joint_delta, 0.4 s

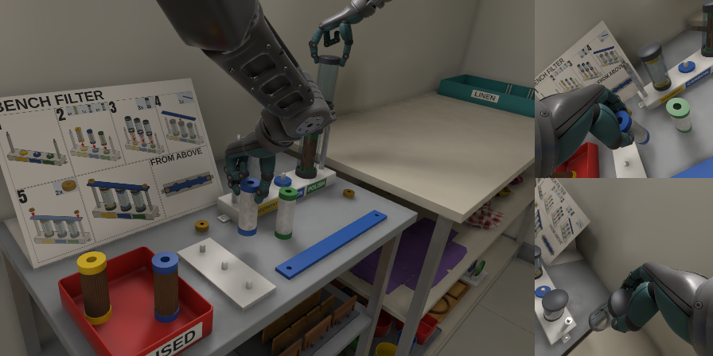R joints 32 81 -88 130 0 -35 69, 319 -262 315, 0 -1 -100, 91 42 0, 50, tips 14 13 124, 24 77 125, 7 78 125, -10 43 55. L joints -18 43 -67 104 -47 -56 100, 147 163 133, 0 0 -100, -100 0 0, 30, tips 16 -25 124, 24 -70 125, 6 -70 125, -10 -43 56. Torso joints 713. Base. Camera -324 630 487, 61 -66 -44, -70 -71 9

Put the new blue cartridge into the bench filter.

R500500500500500500500485t501523496i498489498m500490497r500500500 L500501486546511459473485t501491498i499506499m500504499r500500500 B500500500
